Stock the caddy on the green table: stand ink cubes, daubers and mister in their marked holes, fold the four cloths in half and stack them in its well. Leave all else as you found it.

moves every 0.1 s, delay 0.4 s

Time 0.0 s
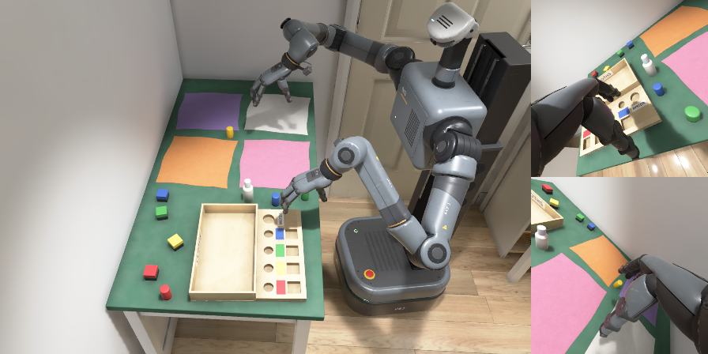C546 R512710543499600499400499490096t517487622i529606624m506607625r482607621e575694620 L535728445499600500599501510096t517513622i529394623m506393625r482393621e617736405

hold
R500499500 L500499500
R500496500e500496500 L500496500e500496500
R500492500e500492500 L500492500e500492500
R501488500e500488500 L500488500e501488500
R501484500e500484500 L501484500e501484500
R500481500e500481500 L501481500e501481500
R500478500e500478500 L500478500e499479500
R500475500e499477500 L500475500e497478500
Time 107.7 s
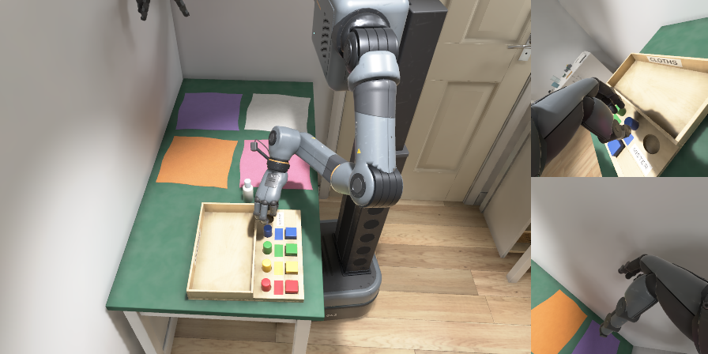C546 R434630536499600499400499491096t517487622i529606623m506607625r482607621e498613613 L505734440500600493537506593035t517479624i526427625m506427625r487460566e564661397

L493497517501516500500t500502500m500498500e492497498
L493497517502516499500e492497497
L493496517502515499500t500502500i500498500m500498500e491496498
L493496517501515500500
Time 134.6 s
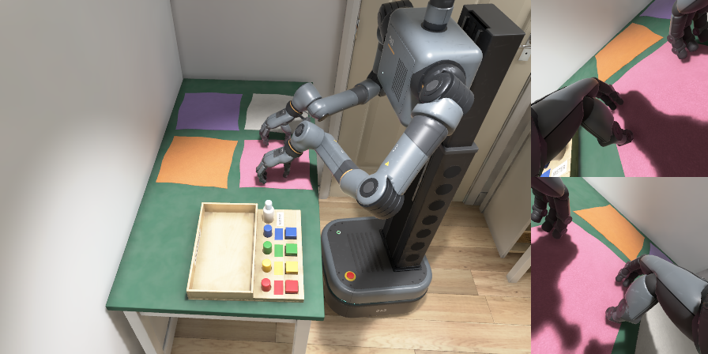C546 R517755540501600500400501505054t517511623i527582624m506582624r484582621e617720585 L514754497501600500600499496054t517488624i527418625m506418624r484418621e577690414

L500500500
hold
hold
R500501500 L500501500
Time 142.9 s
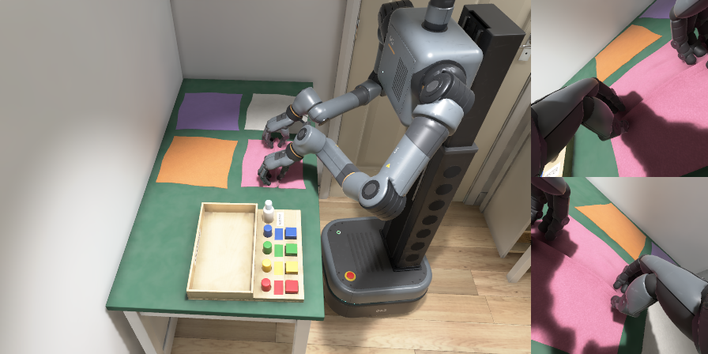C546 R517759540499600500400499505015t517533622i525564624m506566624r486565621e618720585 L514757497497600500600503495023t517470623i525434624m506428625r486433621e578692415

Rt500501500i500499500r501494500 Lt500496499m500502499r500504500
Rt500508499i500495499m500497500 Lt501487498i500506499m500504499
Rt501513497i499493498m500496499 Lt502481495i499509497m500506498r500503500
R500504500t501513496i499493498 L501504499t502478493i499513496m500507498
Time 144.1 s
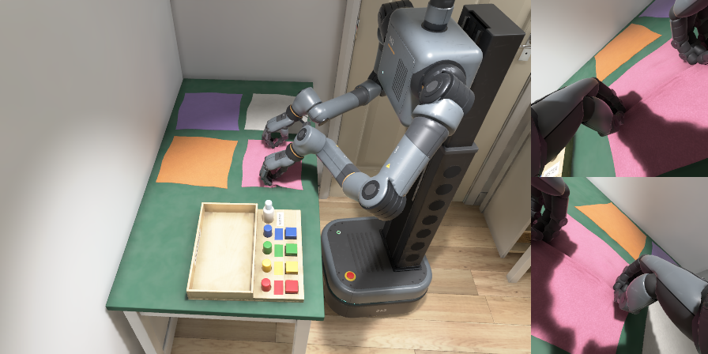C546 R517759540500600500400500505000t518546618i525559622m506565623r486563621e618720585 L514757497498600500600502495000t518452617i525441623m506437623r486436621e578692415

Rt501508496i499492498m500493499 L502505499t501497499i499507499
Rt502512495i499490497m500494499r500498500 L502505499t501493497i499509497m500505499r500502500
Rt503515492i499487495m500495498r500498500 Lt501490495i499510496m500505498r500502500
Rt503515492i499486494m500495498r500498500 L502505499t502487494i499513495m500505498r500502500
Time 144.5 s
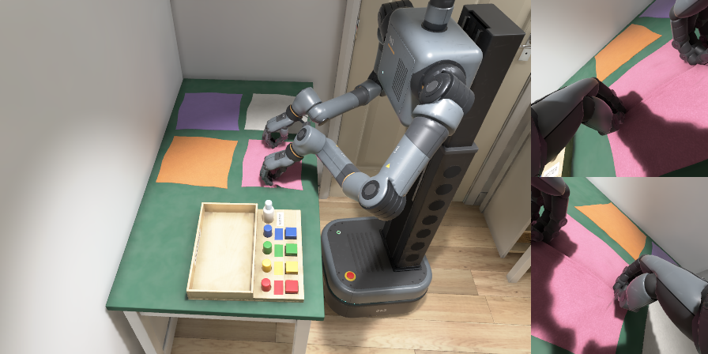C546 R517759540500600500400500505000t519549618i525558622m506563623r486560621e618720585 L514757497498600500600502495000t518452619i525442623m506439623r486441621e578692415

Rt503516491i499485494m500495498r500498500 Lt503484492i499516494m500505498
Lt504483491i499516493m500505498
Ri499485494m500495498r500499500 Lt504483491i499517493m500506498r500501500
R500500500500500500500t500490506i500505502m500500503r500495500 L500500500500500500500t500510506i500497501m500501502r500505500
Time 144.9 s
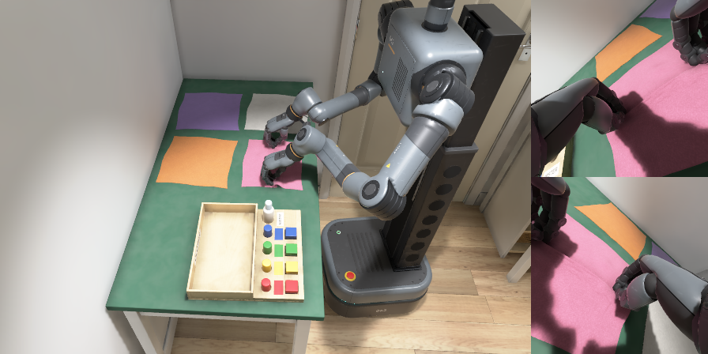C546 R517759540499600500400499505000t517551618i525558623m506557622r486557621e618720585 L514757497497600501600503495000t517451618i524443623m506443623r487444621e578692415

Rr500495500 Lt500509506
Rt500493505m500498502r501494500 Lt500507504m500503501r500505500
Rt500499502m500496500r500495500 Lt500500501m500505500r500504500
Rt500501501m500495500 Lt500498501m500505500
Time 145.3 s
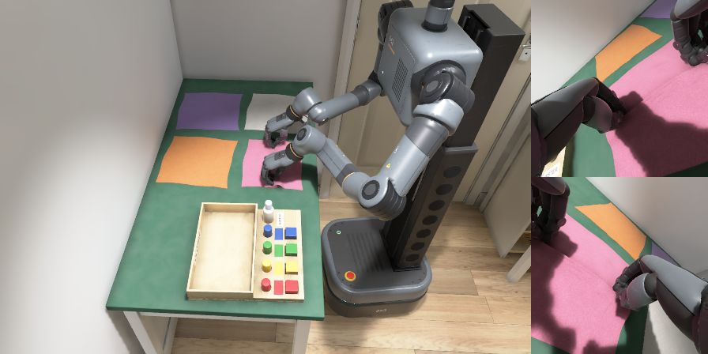C546 R517759540499600500400499505000t517551618i524558623m506556622r487555621e618720585 L514757497497600501600503495000t517449618i524443624m506444623r487446621e578692415

Rm500495500 Lm500506500
Rm500494500 Lt500498500i500501500m500504499r500499500
R500502500t500502500i500497499m500499499r500504500 Lt501494497i500505499m500503498
R501500500500500499500t500499500m500501499r500505500 L501499500t500499499i500504499m500501498r500496500
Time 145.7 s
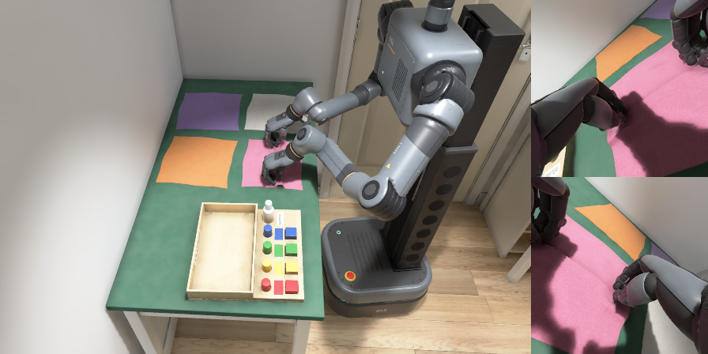C546 R517758540499600500400499505000t517545623i525562625m506553625r487548621e618720585 L514757497497600501600503495000t517455623i525441625m506446625r487451621e578692415

R502497500t500496500i500495500m500503499r499506500 L502496499t500504500i500504500m500499499r500496500
R502493500500500499500t499489500i500499500m500507500r499508500 L502493499t500511500i500499500m500493500r499490500
R501492500t499492500i500497500m500503500r500505500 L502493500500500499500t499507500i500502500m500497500r500495500
Rt499490500i500503500m500507500r499508500 L501495500t500510500i500496500m500493500r499492500
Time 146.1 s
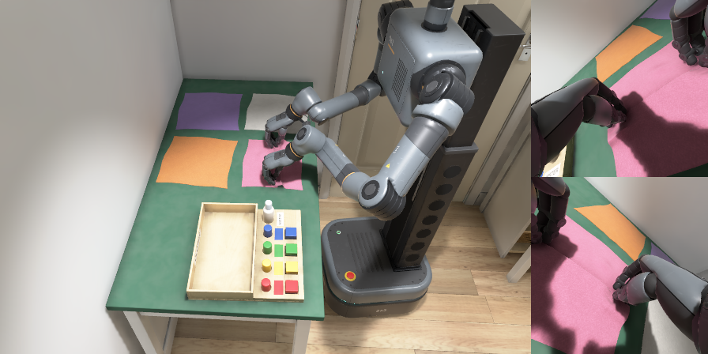C546 R517758540499600500400499505000t517545624i525561624m506551625r487549621e618720585 L514757497497600501600503495000t517454623i524442625m506448625r487451621e578692415

Rt500494500 Li500496500m500495500
Lt500505500
Rr500501500
Li500499500
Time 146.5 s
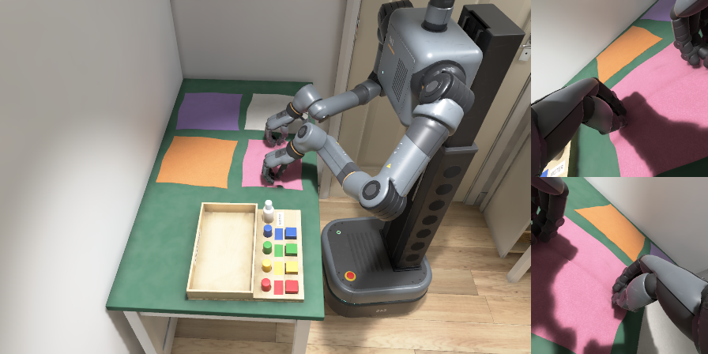C546 R517756540500600500400500505003t517537624i524558624m506557625r487557621e618720585 L515754497498600501600502495002t517462624i524443625m506443625r487443621e578692414

Rt500497500i500503500m500503500r500502500 Lt500502500i500497500m500498500r500497500
Lt500503500
Rr500502500 Lm500498500
Lt500501500
Rt500497500i500503500m500503500r500503500 Lt500503500i500497500m500497500r500498500
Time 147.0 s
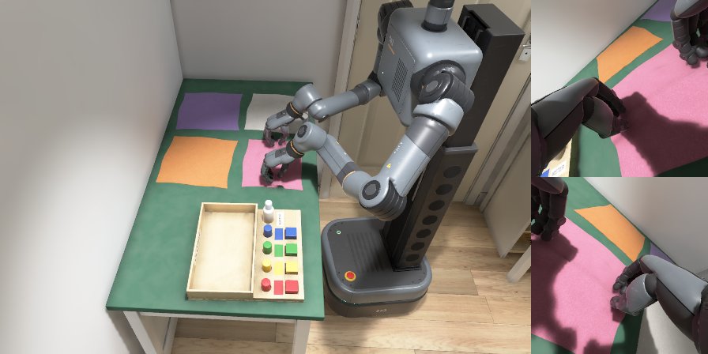C546 R517756540500600500400500505012t517532624i525561625m506561625r486562621e618720585 L515754497498600500600502495013t517468624i525439625m506438625r486439621e578691414

Lr500497500
Ri500502500m500502500
hold
Rt500497500i500502500m500502500r500503500 Lt500503500i500497500m500497500r500498500
Lr500498500
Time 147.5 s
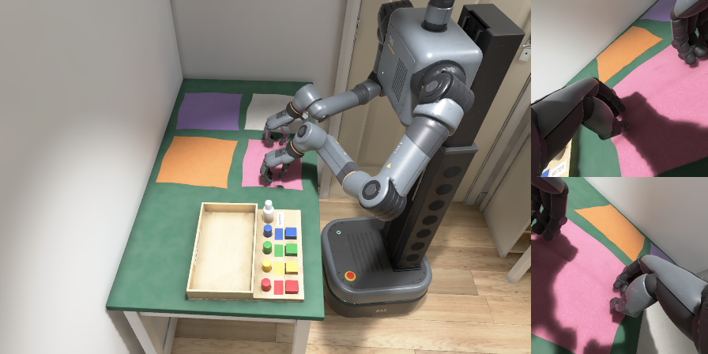C546 R517756540500600500400500505019t517529624i525565625m506565625r486564621e618720585 L515754497498600500600502495019t517471624i525436625m506436625r486435621e578691414

Ri500502500m500502500 Lt500502500
hold
Rt500498500i500503500m500503500r500502500 Lt500503500i500498500m500497500r500497500
Rt500498500r500502500 Li500498500
Rr500502500 Li500498500
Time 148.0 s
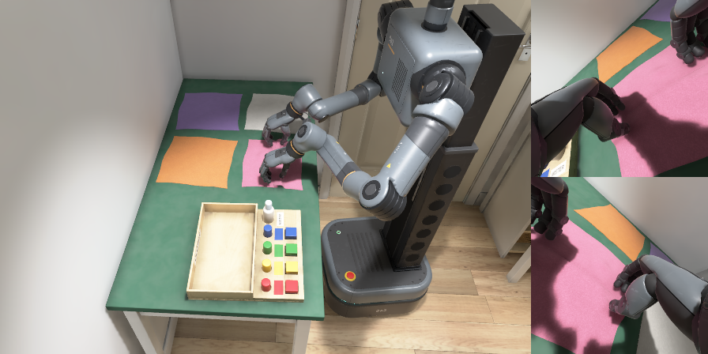C546 R517756540500600500400500505025t517526624i525567625m506568625r486568621e618720585 L515754497498600500600502495025t517474624i525432625m506432625r486432621e578691414

hold
Rt500497500i500502500m500502500r500503500 Lt500503500i500497500m500498500r500497500
Ri500503500m500503500
Lm500498500
hold
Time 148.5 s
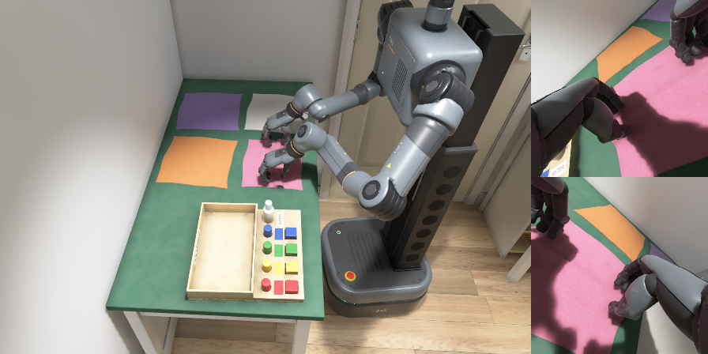C546 R517756540500600500400500505031t516523624i526571625m506571625r485571621e618720585 L515754497498600500600502495033t517478624i526429625m506428625r485429621e578691414

Rt500497500i500502500m500502500r500502500 Lt500502500i500498500m500497500r500498500
Ri500502500m500502500r500503500 Lt500503500i500497500
Ri500502500
hold
Rt501497500i500502500m500502500r500502500 Lt500503500i500498500m500498500r500497500
Ri500503500m500503500r500503500 Li500498500m500497500
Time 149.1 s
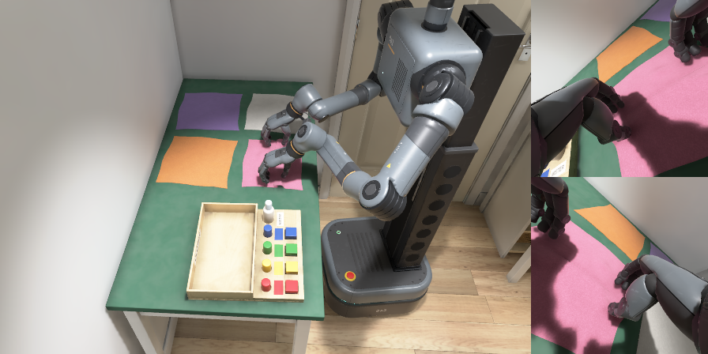C546 R517756540500600500400500505038t516520624i526574625m506575625r485574621e618720585 L515754497498600500600502495039t517481624i526426625m506426625r485425621e578691414

Rt500497500 Li500498500
hold
Rt500497500i500502500m500502500r500502500 L500501500t500502500i500497500m500498500r500497500
R500502500t500497500i500503500m500503500r500502500 L500503500t500503500m500498500
R500505500r500502500 L500505500
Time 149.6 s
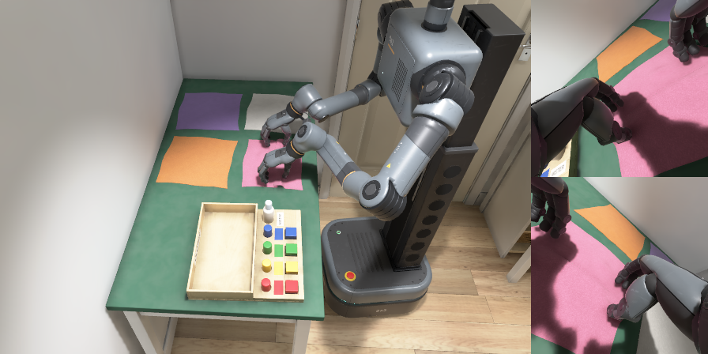C546 R517756540500600500400500505045t517516624i526577625m506578625r485578621e618720585 L515754497498600500600502495046t516485624i526422625m506422625r485422621e578691414

R501506500t500497500i500503500m500503500r500503500 L500506500t500503500i500498500m500497500r500497500
R501506500t500498500 L500505500i500498500
L500503500
hold
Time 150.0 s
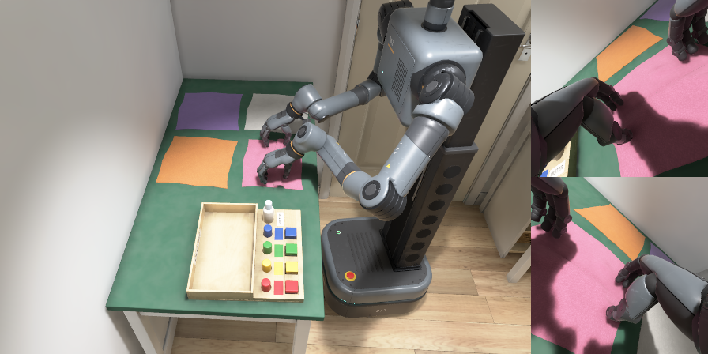C546 R517756540500600500400500505050t517513624i527580625m506580625r484581621e618720585 L515755497498600500600502495051t516487624i527420625m506420625r484419621e578691414

hold
hold
R500501500 L500501500
R500502500 L500502500
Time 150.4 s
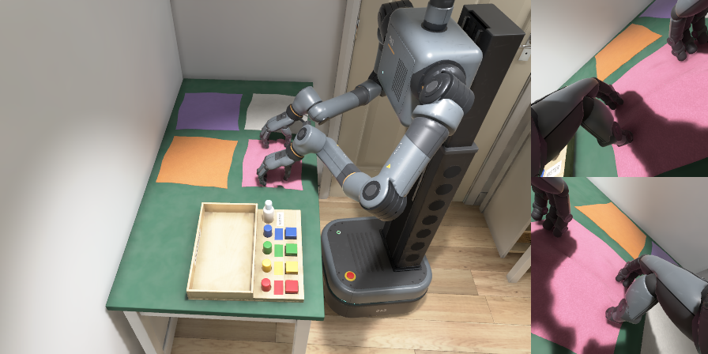C546 R518758540500600500400500505055t517511624i527583625m506583625r484583621e619720585 L515757497498600500600502495056t516489624i527417625m506417625r484417621e579692414

R500503500 L500503500
R500503500500500499500
R500503500 L500503500
Lt501500500
L500504500
R500504500
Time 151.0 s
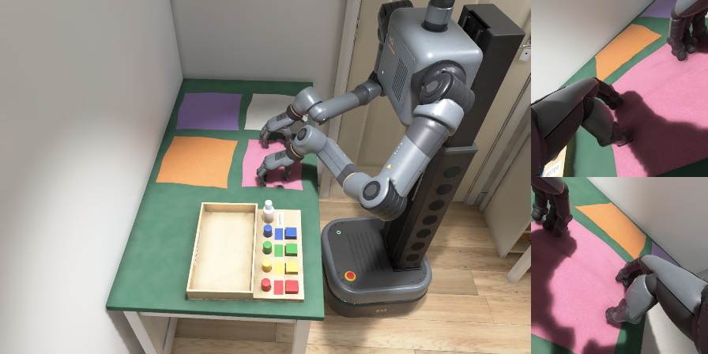C546 R517759540500600500400500505055t517511624i527583625m506583625r484583621e619720585 L514757497498600500600502495056t516489624i527417625m506417625r484417621e579692414

Lm500499500
L500503500
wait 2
Rt501497500i500503500m500504500r500502500 Lt501503500i500497500m500497500r500498500
R501503500m500505500 Lt502503500m500496500
Rt501496500i500503500r500502500 L501503500t502504500i500496500
Ri500503500m500505501
Rt500494500i500504500m500506501r500502500 Lt502506500i500496500m500495500r500498500
R500502500t500493500i501506500m500507501r500503500 Lt501508500i500496500m500495501r500497500
R500502500t500494500m500508501 L501502500t501509500i500496500m500495501
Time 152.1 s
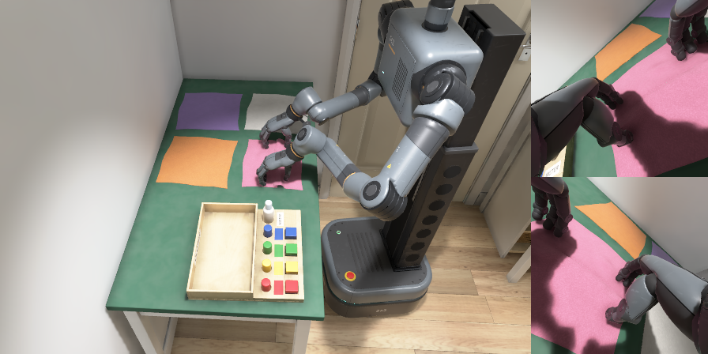C546 R518759540501600500400500505057t517510623i527584625m506584624r484585621e618720585 L514757497498600500600502495057t516490623i527416625m506416624r484415621e579693414

Rt500498500i500502500 Li500498500
Rt500499500i500501500m500510501r500503500 L500503500t500507500i500499500m500494500r500497500
R499503500m500511501 Lt499501500m500494500
R500503500t500498500i500503500m500513500r500504500 L500503500t499501500i500497500m500491500r500495500
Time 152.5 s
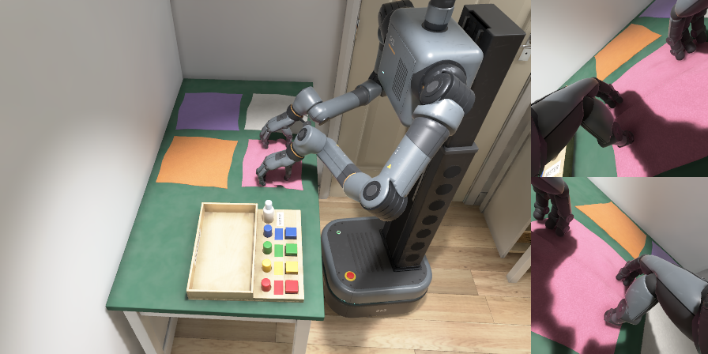C546 R518759540501600500400501505065t517505624i527588625m506585624r484587621e619720585 L515757497498600500600502495063t517491623i527412625m506412624r484413621e579693414

Rm500513500r500503500 Lt499501500m500491500
Rm500513500 L500503499
hold
Rt500497500i500503500m500511500r500503500 Lt499505500i500497500m500494500r500497500
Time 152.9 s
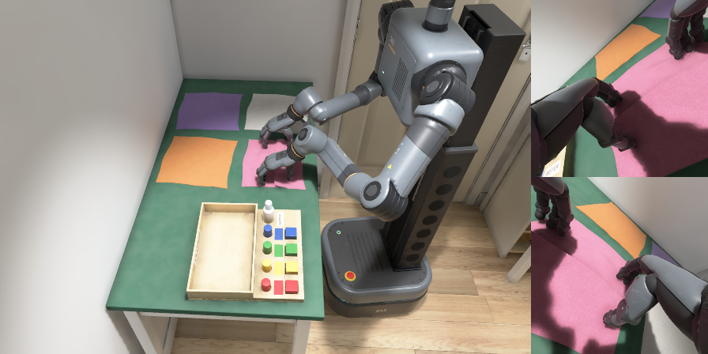C546 R518758540500600500400500505070t517502624i528590625m506589624r484590621e619720585 L515757497498600500600502495073t518499624i528410625m506410624r484410621e579693414

R499502501 L500504499t499506500m500495500
Lm500496500
R500503500 L501503499t499506499m500499500
R500503500m500503499 Lt500500499i500502500m500501500r500504500
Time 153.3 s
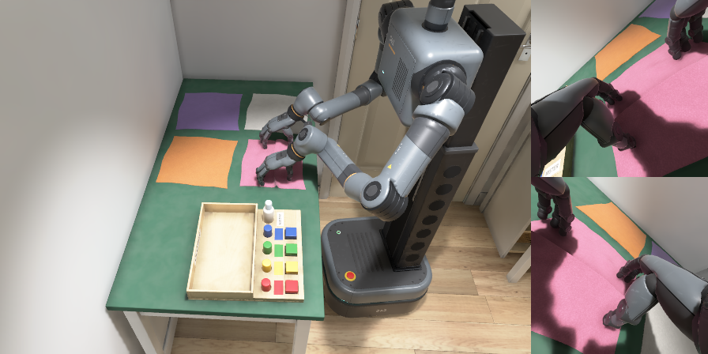C546 R518759540500600500400500505077t517501624i528593625m506595624r483593621e619720585 L515757497498600501600502495077t517499624i528407625m506403624r483407621e579693414

Lt500491501i500505501m500504501
R499502500t500502500i500499500m500503500r500498500 L500503499t501483501i499509501m500507501
Rt500507501i500497501m500498501r500497500 Lt501483501i499508501
R499502500t500508501i500496501 L500504499t501487500i500505500m500506500
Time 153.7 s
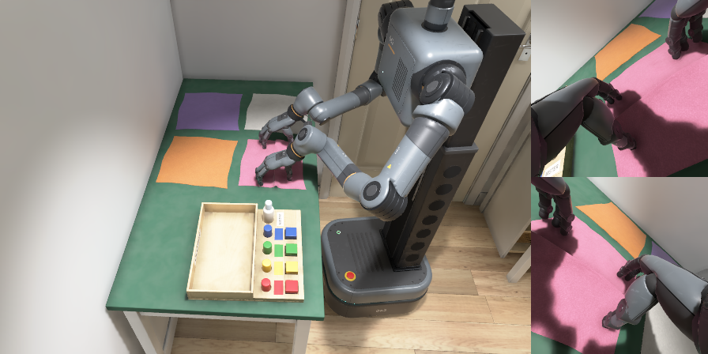C546 R518759540500600500400500505084t517498624i528595625m506601625r483595621e619720585 L515757497498600501600502495083t517502624i528405625m506399624r483404621e579693414

R499503500t500503501i500499501m500497501r500501500 L500504499t501496501i500499500m500503500r500499500
Rt500496500i500503499r500504500 Lt500506500i501492500m500499500r500496500
Rt500493499i500505499r500505500 Lt500511499i501490499m500498500r499494500
Rt500492499m500498500 Lt500512499i501492499m500497500
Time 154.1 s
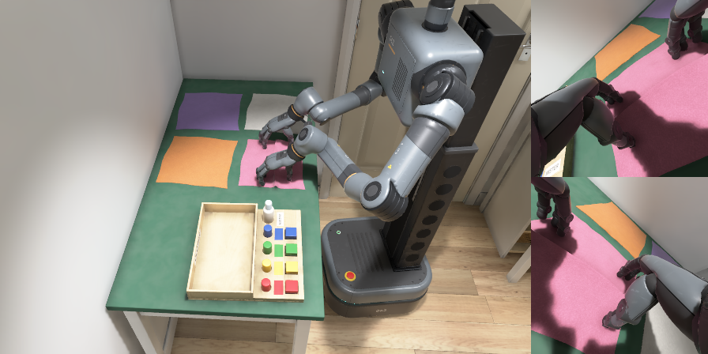C546 R519759540500600500400500505082t517500624i528594625m506602624r483594621e619720585 L516757497498600501600502495072t516495625i527412626m506402625r483408621e579693414

Rt500493499m500498500 Lt500513498
R502503500t500492499i500503500m500501500r500504500 Lt501512498i500496500m500494500r500497499
Rt500496499 L501503499t501510498m500493500r500497499
Rt500499500i500502500 Lt501508498m500493500
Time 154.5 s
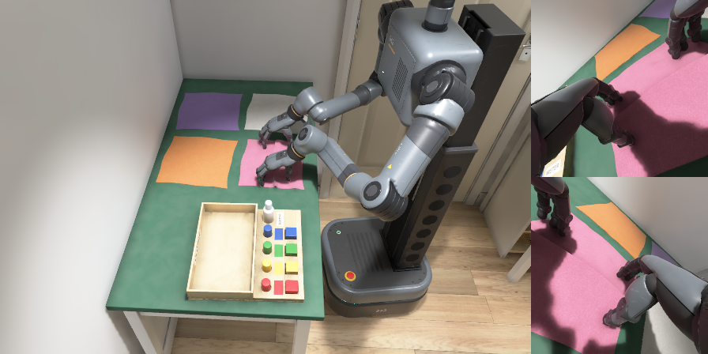C546 R518759540500600500400500505080t517501624i528596625m506600625r483596621e619720585 L515757497498600501600502495074t517495625i528406626m506404625r483405622e579693414

Lt500501500m500493500r500499500
Rt500499500i500503500m500502501r500502500 Li500497499m500491499r500497500
R501503500 L500503500t500498501m500490500
Lm500491499
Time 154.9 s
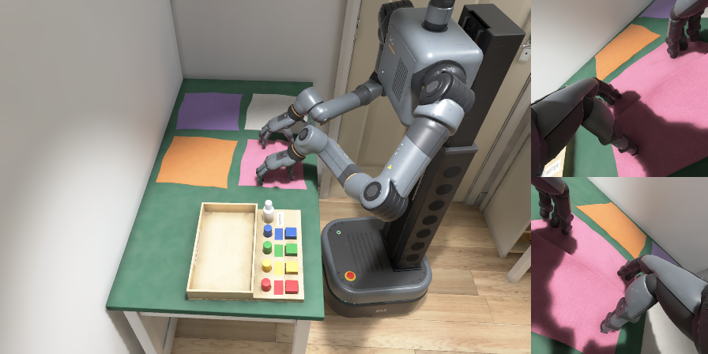C546 R519759540500600500400500505093t517491623i528600625m506601624r483600621e619720585 L516757497498600500600502495093t517510623i528400625m506402625r483400621e579693414

Rm500502500 L500503500t500499500
Rt500498499i500502499m500504500r500503500 Lt500501500i500498500m500493499r500497500
Rm500505500 Lt500501500
Rm500506500 L500503499t500501500
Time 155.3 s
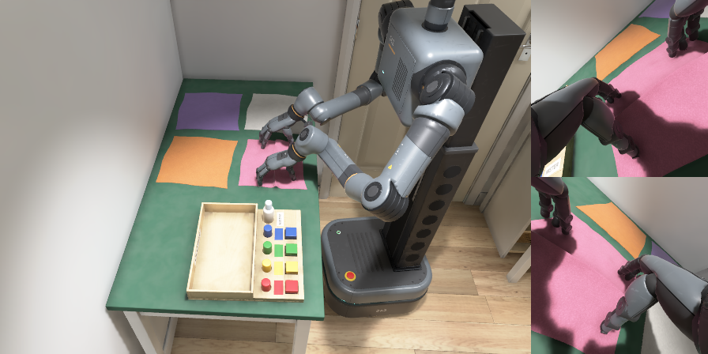C546 R519759540500600500400500505095t517491623i529603624m506602625r482602622e620720585 L516757497498600500600503495096t517511622i529398624m506397624r482397621e580693414

Ri500501500m500506500 Lt500501500m500498500
Rm500507500 Lt500501499m500499500
Lt500502499m500501500
Rm500507499 L499504499
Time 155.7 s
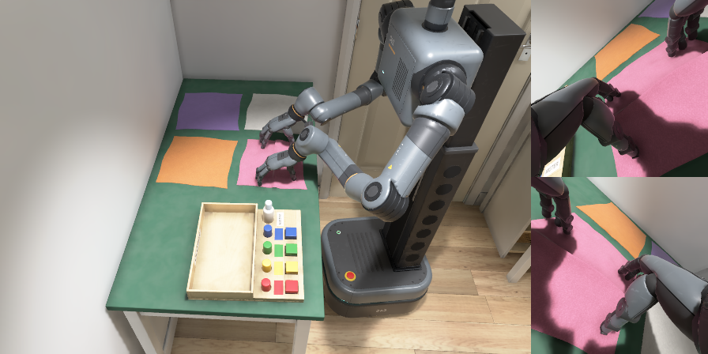C546 R519759540500600500400500505096t517489622i529604624m506603625r482605622e620720585 L516757497498600500600502495096t517511622i529395624m506391624r482395621e580693414

R499503500 Lm500502501
Rm500506499 Lm500503501
Rm500505499 Lt500499500m500503501
Lm500504501
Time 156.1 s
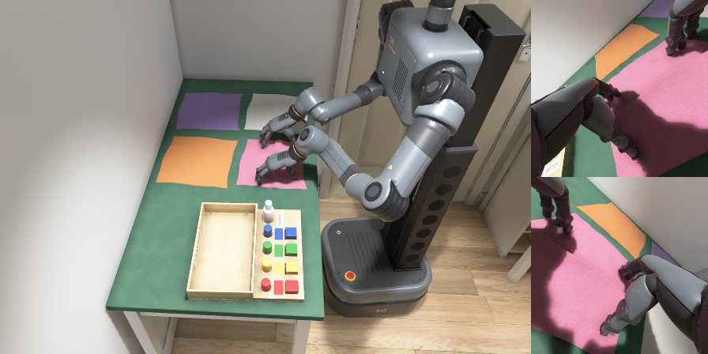C546 R519759540500600500400500505096t517488622i529606624m506605625r482606621e620720585 L516757497498600501600502495096t517513622i529395624m506390624r482394621e580693414

hold
Lt500498501m500505501
R499503501
Rm500503500 Lm500506501
Rm500502500 Lt500499500
Lt499501499m500507502
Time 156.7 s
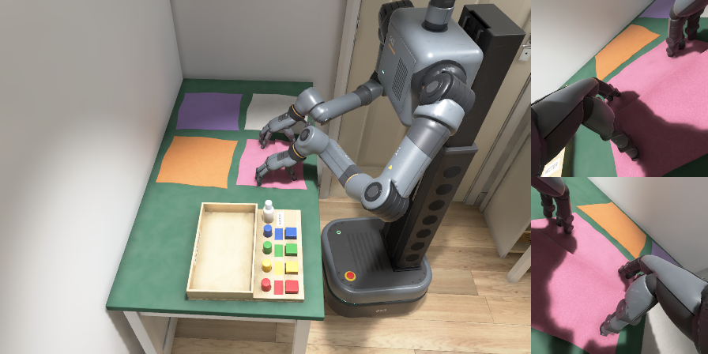C546 R519759540500600500400500505096t517489622i529605624m506608624r482606621e620720585 L516757497497600501600503495096t517513621i529395624m506391624r482394621e580693414

Lt499502499m500507502
Rm500502500 Lt499503498m500508502
Lt500500501
Rm500501500 Lt501498501m500508501
Lt501497502
Lm500508501
Rm500501500 Lm500508501
Lt500498501
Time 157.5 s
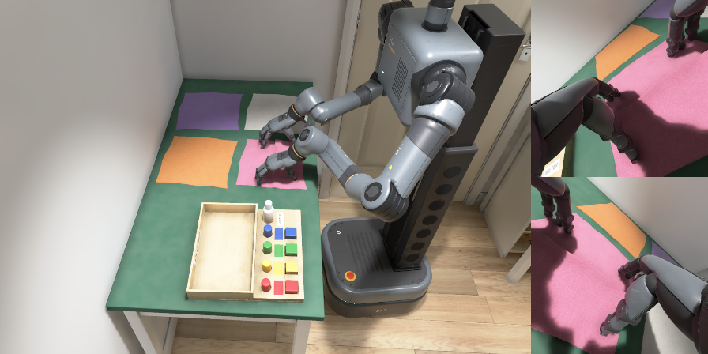C546 R519759540500600500400500505096t517489622i529605624m506607625r482606621e620720585 L516757497497600501600503495096t516515620i529395624m506392624r482394621e580693414

Lm500508502
Rm500501500 Lt500497501
Rm500501500 Lm500508502
Rm500499500 L501504500
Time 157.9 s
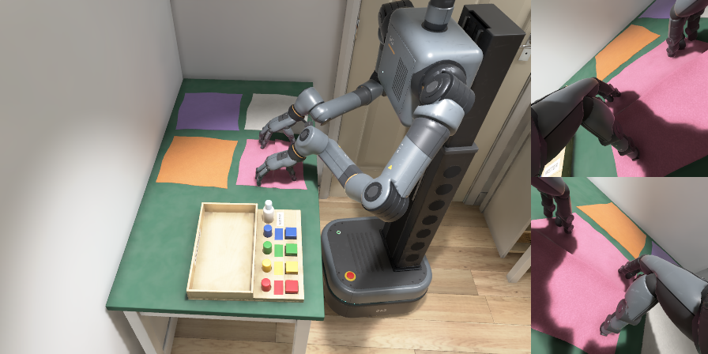C546 R519759540500600500400500505096t517489622i529605624m506607624r482606621e620720585 L516757497497600501600503495096t517513622i529395624m506393624r482394621e580693414

hold
Lm500508501
L502503499m500508501
hold
Lt501498501
Rm500499501 L501504500
hold
R500503500
Lm500506501
hold
Rm500499501
L501503500t500499500
Lm500505500
hold
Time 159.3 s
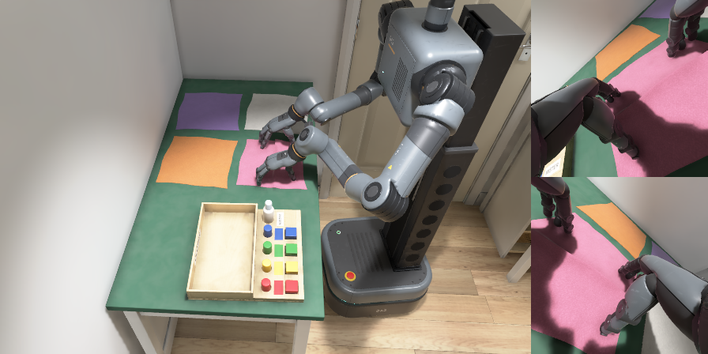C546 R519759540500600500400500505096t517489622i529605624m506607624r482606621e620720585 L516757497497600500600503495096t517512622i529395624m506395625r482394621e580693414

hold
Lm500504501
R501503500
Rm500499500 L501504499
